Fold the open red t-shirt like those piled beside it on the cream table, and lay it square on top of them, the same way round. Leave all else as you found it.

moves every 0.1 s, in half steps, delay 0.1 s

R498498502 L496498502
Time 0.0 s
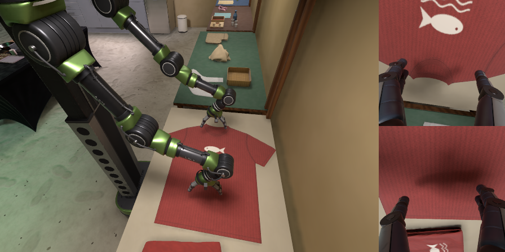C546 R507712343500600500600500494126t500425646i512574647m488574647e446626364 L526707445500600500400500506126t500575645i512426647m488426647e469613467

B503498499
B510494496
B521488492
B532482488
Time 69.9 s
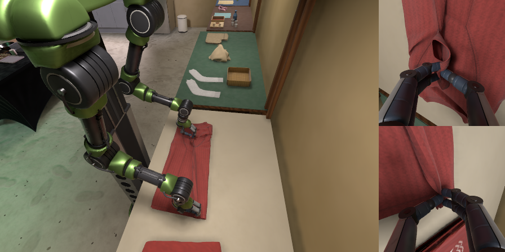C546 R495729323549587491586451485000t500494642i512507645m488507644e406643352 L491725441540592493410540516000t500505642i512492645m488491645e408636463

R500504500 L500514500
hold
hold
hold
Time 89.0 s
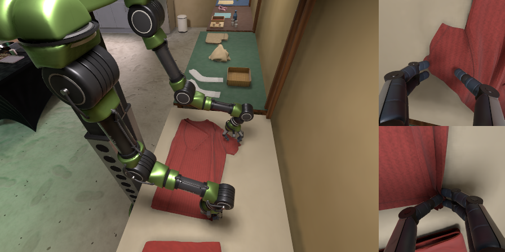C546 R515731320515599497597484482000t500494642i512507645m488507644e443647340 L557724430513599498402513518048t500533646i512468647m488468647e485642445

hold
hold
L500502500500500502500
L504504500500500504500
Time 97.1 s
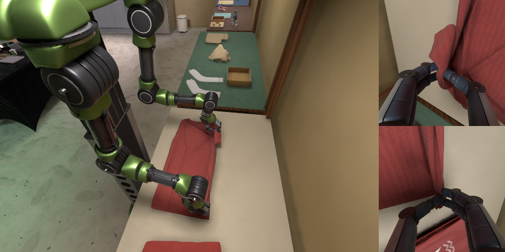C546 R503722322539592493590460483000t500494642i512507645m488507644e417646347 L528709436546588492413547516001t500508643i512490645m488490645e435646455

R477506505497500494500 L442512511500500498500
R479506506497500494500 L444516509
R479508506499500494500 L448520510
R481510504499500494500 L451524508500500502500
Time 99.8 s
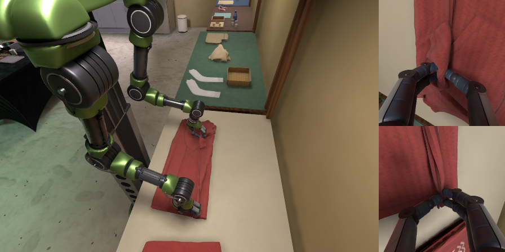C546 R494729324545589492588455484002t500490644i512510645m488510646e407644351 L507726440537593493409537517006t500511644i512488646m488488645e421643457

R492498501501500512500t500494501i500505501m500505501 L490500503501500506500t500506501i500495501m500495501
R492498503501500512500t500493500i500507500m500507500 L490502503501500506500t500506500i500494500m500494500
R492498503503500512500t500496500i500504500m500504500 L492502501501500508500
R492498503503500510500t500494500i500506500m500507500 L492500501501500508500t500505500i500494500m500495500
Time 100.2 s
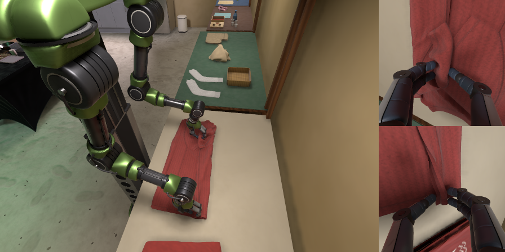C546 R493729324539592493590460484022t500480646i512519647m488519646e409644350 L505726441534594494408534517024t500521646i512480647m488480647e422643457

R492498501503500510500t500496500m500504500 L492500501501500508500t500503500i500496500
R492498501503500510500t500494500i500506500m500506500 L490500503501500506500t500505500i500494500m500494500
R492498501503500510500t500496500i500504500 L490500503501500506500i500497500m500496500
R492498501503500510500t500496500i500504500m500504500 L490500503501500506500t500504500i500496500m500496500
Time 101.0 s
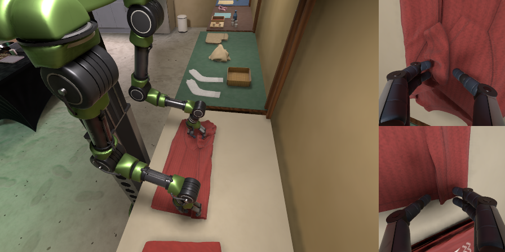C546 R490729324529596495594471483041t500470645i512528647m488528646e412645349 L502727441527596495405527517042t500530646i512471647m488472647e423643457

R469500506503500512500 L463500508503500508500
R463500508503500510500 L459500509501500508500
R459498509 L455498509
R455496509 L451498508
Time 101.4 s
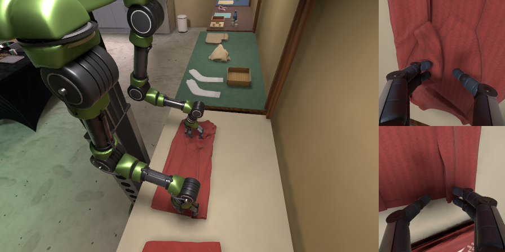C546 R485729325522597496596477483042t500470645i512529647m488529646e411645349 L497727442522597496404523517042t500530646i512471647m488471647e421642458

R455492509 L451494508
R459484507 L455488509
R465474508498500498500 L461480507500500498500
R473464507499500494500 L467472506499500494500
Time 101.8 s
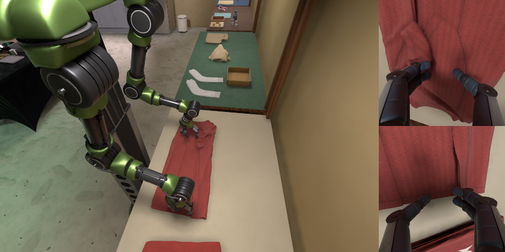C546 R479728326521598497596479482042t500470645i512529647m488529646e406644352 L490726443521598496404521517042t500530646i512471647m488471647e415640459

R479458506497500492500 L473464505499500492500
R487454505497500490500 L481458504497500490500
R494454503497500490500 L488458503497500490500
R498456504497500490500 L492458501497500490500
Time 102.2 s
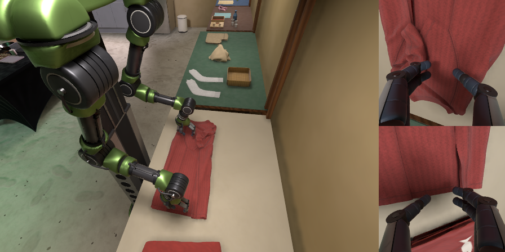C546 R475722327524597495595475483042t500470645i512529647m488529646e400641354 L485722444524597496405524517042t500530646i512471647m488471647e408637461

R498458504497500488500 L496458500497500488500
R500458504497500488500 L496458498497500488500
R500458504497500488500 L498460496497500488500
R500462504499500490500 L498464496497500488500
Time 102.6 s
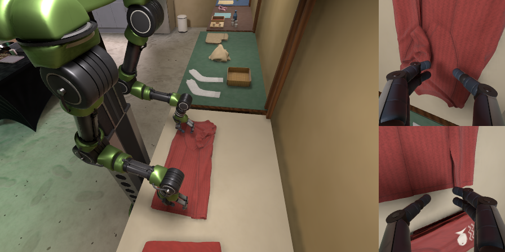C546 R475715328530595494594469483042t500470645i512529647m488529646e395639356 L484715444530595494406531517042t500530646i512471647m488471647e403633462

R500466504499500490500 L498468496499500490500
R500474504 L498474496499500492500
R502480502499500494500 L498482496499500494500
L500488498
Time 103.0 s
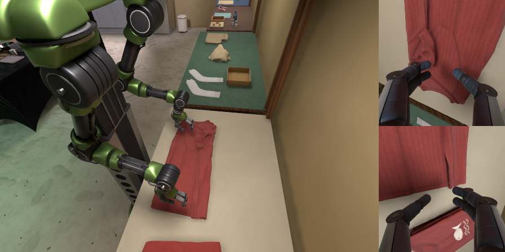C546 R475710328536593494592464483042t500470645i512529647m488529646e391637357 L484710443536593494408536517042t500530646i512471647m488471647e400631465

R500494500
hold
hold
hold
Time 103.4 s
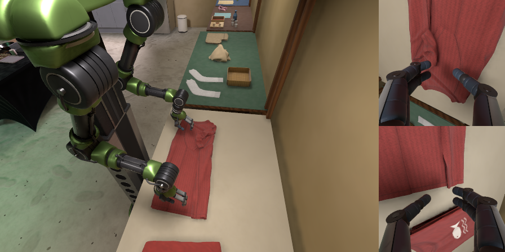C546 R475708329537593493591462483042t500470645i512529647m488529646e390636358 L484708443537593493409538516042t500530646i512471647m488471647e399630465

hold
hold
R502500500
R502502500
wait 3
L506500497t500499500i500501500m500501500
L513502493
L526502489500500502500
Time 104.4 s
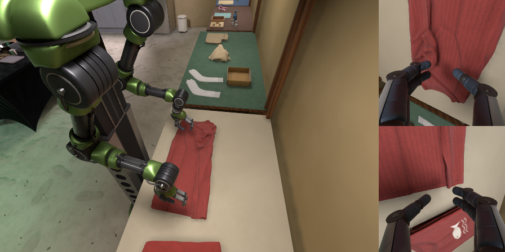C546 R475709329537593493591462483042t500470645i512529647m488529646e390636357 L484708443537593493409538516042t500530646i512471647m488472647e399630465

L534504484
L545506481502500504500
L549510478501500506500
L553510478501500506500
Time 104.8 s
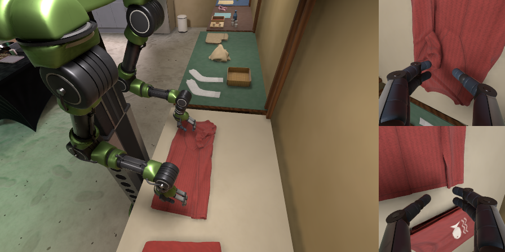C546 R475709329537593493591462483042t500470645i512529647m488529646e390636357 L489709441536593493408537517040t500529646i512472647m488472647e406635465

L553512478501500508500
L553514480503500508500
L551516480503500510500
L551520480503500510500
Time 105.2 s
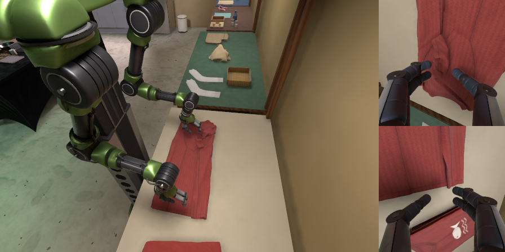C546 R475709329537593493591462483042t500470645i512529647m488529646e390636357 L497711438533594494407533517040t500529646i512472647m488472647e413639463

L549522482503500510500
L544522483501500510500
L540522487501500510500
L531518490501500510500
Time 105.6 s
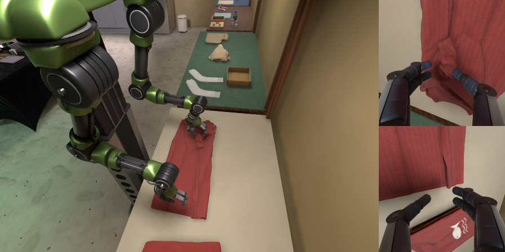C546 R475709329537593493591462483042t500470645i512529647m488529646e390636357 L504714435527596495405528517040t500529646i512472647m488472647e424643460

L523516493
hold
L506504497
hold
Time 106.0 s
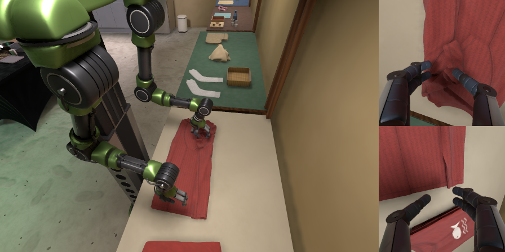C546 R475709329537593493591463483042t500470645i512529647m488529646e390636357 L508717434523597496404523517040t500529646i512472647m488472647e431645458

hold
L500504498502500502500
L500508498502500504500
L500516496501500506500
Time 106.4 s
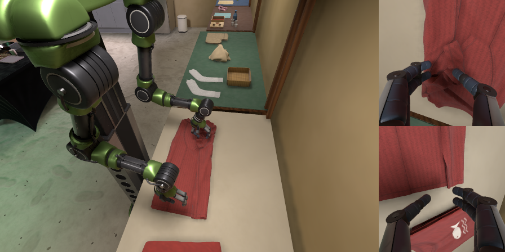C546 R475709329537593493591462483042t500470645i512529647m488529646e390636357 L509717433522597496404523517040t500529646i512472647m488472647e431645458

L499522494501500508500
L499526494503500510500
L497528494503500512500
L499530494503500512500
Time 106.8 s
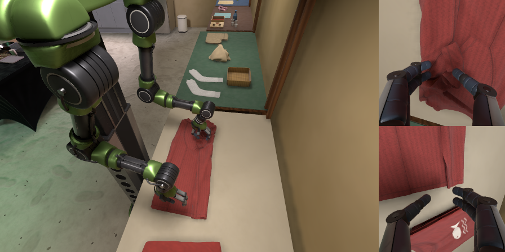C546 R475709329537593493591462483042t500470645i512529647m488529646e390636357 L508721433518598497403518518040t500529646i512472647m488472647e434646457

L498530496501500512500
L498532496501500512500
L498530498501500510500
L498526498503500508500
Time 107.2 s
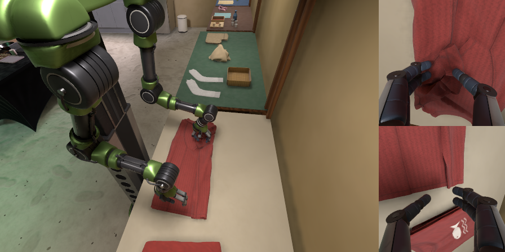C546 R475709328537593493591462483042t500470645i512529647m488529646e390636357 L508725432512599498402512518040t500529646i512472647m488472647e439647455

L498518498501500506500t500499500i500501500
L498510500502500504500t500496499i500504499m500503499
L496506502t500496500i500504500m500503500
L494502501t500496499i500504499m500503499
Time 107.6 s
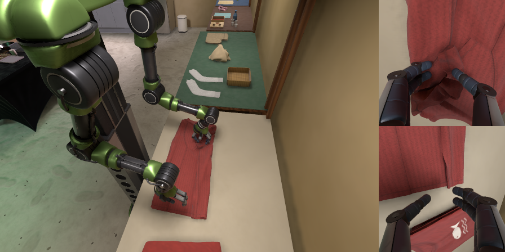C546 R475709328537593493591463483042t500470645i512529647m488529646e390636357 L508728432508600499402508518037t500527645i512474646m488473646e442647455

L494500501t500491498i500507499m500507499
L492498501t500499500i500501500m500501500
L492498501t500494498i500505499m500504499
L492500501t500500501i500501501m500501501
